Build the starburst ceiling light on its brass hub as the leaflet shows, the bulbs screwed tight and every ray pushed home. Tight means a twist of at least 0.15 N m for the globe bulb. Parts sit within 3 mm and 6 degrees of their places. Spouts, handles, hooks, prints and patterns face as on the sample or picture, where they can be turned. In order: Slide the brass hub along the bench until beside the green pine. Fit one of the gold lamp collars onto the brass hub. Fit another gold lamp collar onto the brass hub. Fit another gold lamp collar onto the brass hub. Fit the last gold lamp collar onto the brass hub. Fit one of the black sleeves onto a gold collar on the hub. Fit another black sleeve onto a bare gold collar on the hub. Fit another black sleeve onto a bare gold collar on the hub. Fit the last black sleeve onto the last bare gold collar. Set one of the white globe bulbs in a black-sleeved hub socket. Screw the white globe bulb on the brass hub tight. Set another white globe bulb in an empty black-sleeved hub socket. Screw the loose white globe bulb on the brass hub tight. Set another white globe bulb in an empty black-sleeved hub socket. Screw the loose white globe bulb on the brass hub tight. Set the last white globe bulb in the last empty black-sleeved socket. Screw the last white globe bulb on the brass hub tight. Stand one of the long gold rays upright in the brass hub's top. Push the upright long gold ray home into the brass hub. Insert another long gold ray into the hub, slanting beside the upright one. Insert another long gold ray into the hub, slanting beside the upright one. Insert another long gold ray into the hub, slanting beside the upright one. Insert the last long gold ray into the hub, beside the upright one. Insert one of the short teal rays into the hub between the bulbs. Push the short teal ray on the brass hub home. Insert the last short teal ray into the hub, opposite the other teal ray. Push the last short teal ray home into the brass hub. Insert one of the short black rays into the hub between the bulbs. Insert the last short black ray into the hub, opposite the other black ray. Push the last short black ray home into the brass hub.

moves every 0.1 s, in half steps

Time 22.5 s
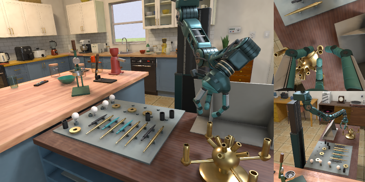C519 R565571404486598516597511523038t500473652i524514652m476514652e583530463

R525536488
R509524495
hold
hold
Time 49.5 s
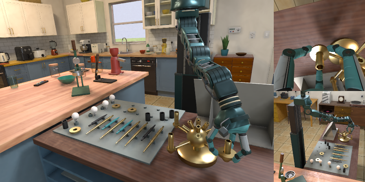C519 R570594372498600500465499594049t500468652i528516652m471517652e570527453

Rt500516494i480489491m520487491
Rt500505499i493496498m507495498
R500498500t500499500i501500500m499500500
Rt500499500
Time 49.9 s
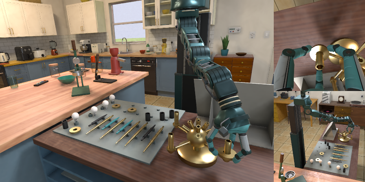C519 R570594372498600500465499594053t500466652i530517652m469518652e570527453

R500496500t500499500i501501500m499501500
R498484501t500498500i501501500m499501500
R498468501t500494500i505503500m495503500
R498444501t500489500i509505500m491505500
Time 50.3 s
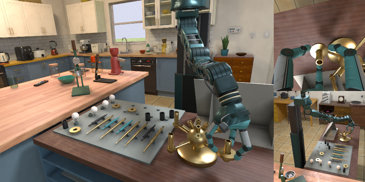C519 R570589372498600500465499594061t500462652i533519652m466520652e570529454

R493426504m493504500
R464426518504502495500
R434438534509506492500t500498500
R413460549510508489500
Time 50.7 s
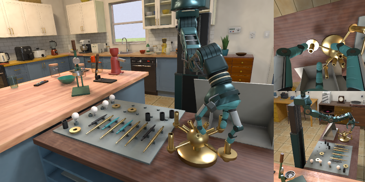C519 R561575376502600503468497595075t500454652i539523652m460523652e566530455

R407478559510508489500
R409490570511510491500
R416494575508510493500
R425500581506510494500
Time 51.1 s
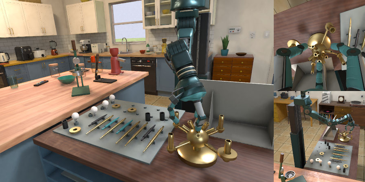C519 R543573391508599508474494596075t500454652i539523652m460523652e554536461

R430506587505512497500
R438512592503512498500
R440518595503512501500
R445520597501512502500
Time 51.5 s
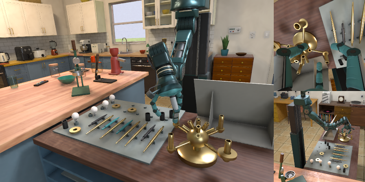C519 R529575411510599509483493598075t500454652i539523652m460523652e547548473

R450522597501512502500
R453524597499510503500
R452524600499510503500
R452524600499510503500
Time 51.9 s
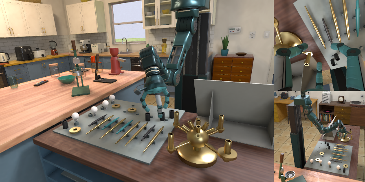C519 R519580432509599506491494599075t500454652i539523652m460523652e545559487

R452522600501510502500
R454522599499510503500
R454522599500510504500
R456524600500510504500
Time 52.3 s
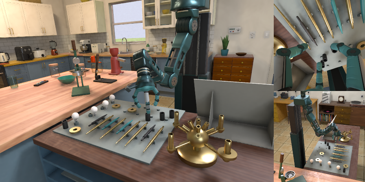C519 R509585453507600505498495600075t500454652i539523652m460523652e544566501

R456524600499510503500
R457526601499510503500
R457526601500510504500
R460526602499510505500
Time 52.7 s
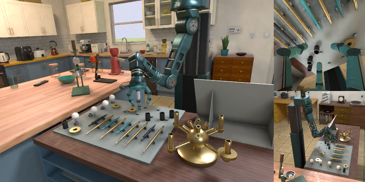C519 R501590472505600503505497600075t500454652i539523652m460523652e545571514

R460526602499510505500
R460526602499510505500
R461526599498510504500
R463532591498510504500
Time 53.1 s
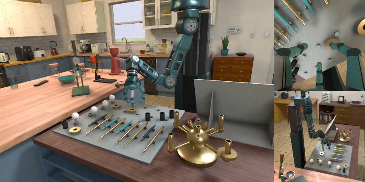C519 R492596496501600500513500599075t500454652i539523652m460523652e547573524

R469540578499508503500
R480542553499504503500
R490540527501502502500
R496526509501502502500
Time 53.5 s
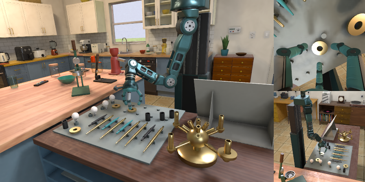C519 R488604505500600499516501599075t500454652i539523652m460523652e550575529

hold
hold
hold
hold
R502504499
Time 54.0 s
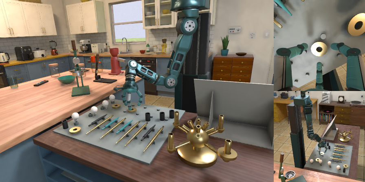C519 R488605506500600499517501599075t500454652i539523652m460523652e551575529

R502510499
R502516499
R502520499
R502522499
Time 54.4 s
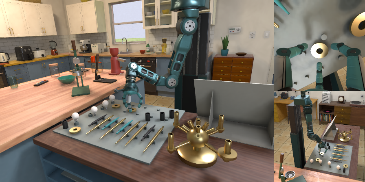C519 R488608506500600500517501599075t500454652i539523652m460523652e552575529

R500520500502500499500
R500516500
R500512500
hold
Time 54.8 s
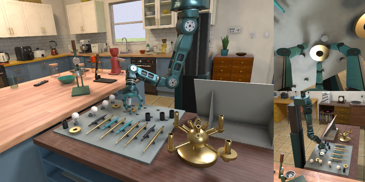C519 R488612506500600500517500599075t500454652i539523652m460523652e553576529

hold
hold
Rt500505500i496498500m504498500
hold
Rt500505500i496498500m504498500
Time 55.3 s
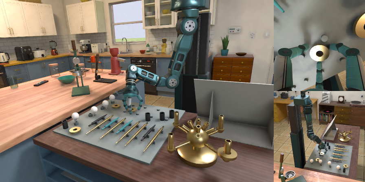C519 R488612506500600500517500599068t500458652i537521652m463521652e553576529

Rt500505500i496498500m504498500
Rt500505500i496498500m504498500
R500500500500498500500t500505500i496498500m504498500
Rt500505500i496498500m504498500
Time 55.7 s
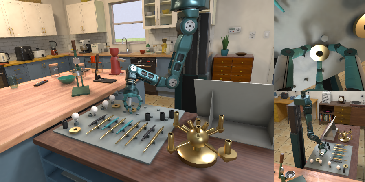C519 R488612506500600500516500599057t500465652i532519652m467519652e553576529

Rt500505500i496498500m504498500
Rt500505500i496498500m504498500
Rt500501500i499500500m501500500
Rt500508498i489494497m510494497
R500498500t500516494i479488492m521488492
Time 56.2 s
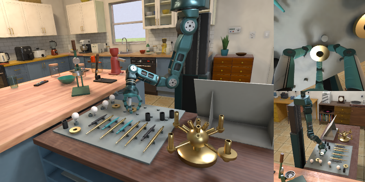C519 R488612506500600500516500599052t500467653i530518652m470517652e553576529

R500484500t500523491i472484487m528484487
R501468497t500522491
R503448489m526485487
R505434476500498500500
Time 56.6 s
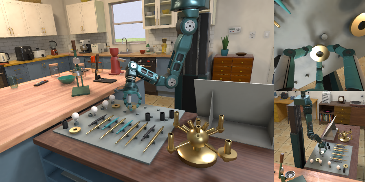C519 R488605505500600500516500599049t500469652i529517652m471517652e551575529

R512440445500492500500
R518454415501486497500
R522466399501484497500
R523474394501484497500
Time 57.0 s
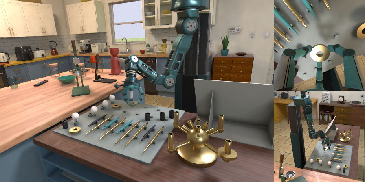C519 R491595489501600501508499600049t500469652i529517652m471517652e546573522

R525476393499484498500
R526472394499484498500
R527472396499484498500
R527474396499484498500
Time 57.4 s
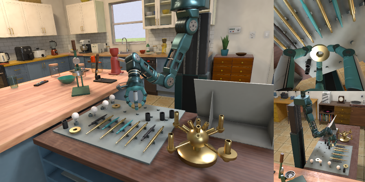C519 R497589467502600502496498600049t500469652i529517652m471517652e542569511

R529476395499484498500
R532476396497484499500
R533474397497484499500
R533472397498484501500
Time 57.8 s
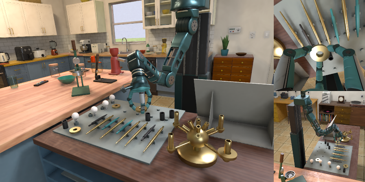C519 R504584445502600501484499599049t500469652i529517652m471517652e540563498

R534472396500486500500
R535472398500486500500
R538472399498486501500
R539472401497484502500
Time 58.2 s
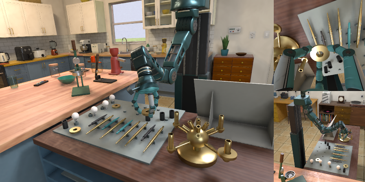C519 R511578423502600502474498596049t500469652i529517652m471517652e540554484

R541474400498484501500
R542474401498486501500
R542472401497486502500
R543474403497486502500
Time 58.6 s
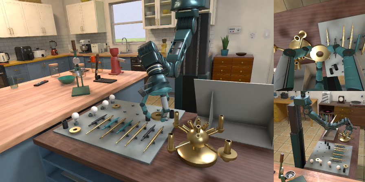C519 R520573402501600502463499593049t500469652i529517652m471517652e542542470

R544488412498486501500
R539504424497488502500
R524524454
R508536482
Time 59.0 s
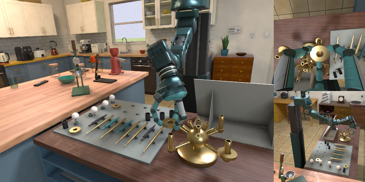C519 R528573386500600501456499590049t500469652i529517652m471517652e546530461

R499528498
hold
R498500501
hold
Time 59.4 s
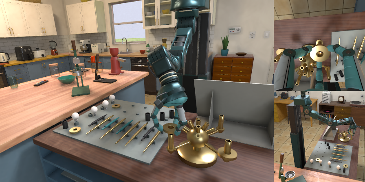C519 R528577386500600500456500590049t500469652i529517652m471517652e546531461

hold
R500506500
R500514500501498502500
R500518500
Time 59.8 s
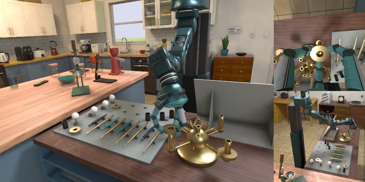C519 R528578386499600500456500590049t500469652i529517652m471517652e546531461

R500518500
R500522500
R500528500
R500536500
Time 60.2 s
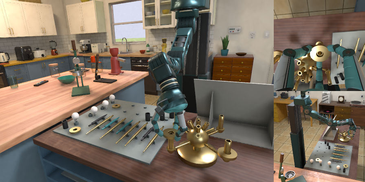C519 R528583386499600501455499589049t500469652i529517652m471517652e546532462

R500542500
R500542500
R500538500
R500528500498500501500
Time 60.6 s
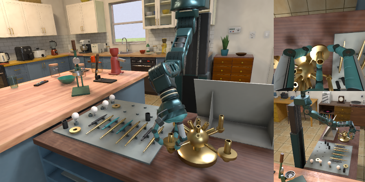C519 R528591386499600501455499589049t500469652i529517652m471517652e546533462

R500518500
R500508500
hold
hold
Rt500511496i486491495m514492495
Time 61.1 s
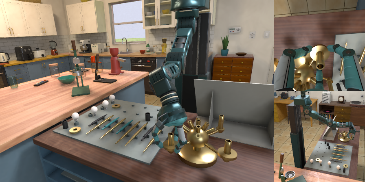C519 R528594386499600500455499590050t500469652i530517652m471517652e547533462

Rt500499500i499500500m501500500
R500500500500498500500i501500500m499500500
R500496500t500499500i501501500m499501500
R500484500t500499500i501501500m499501500
R500466500t500498500i502501500m498501500
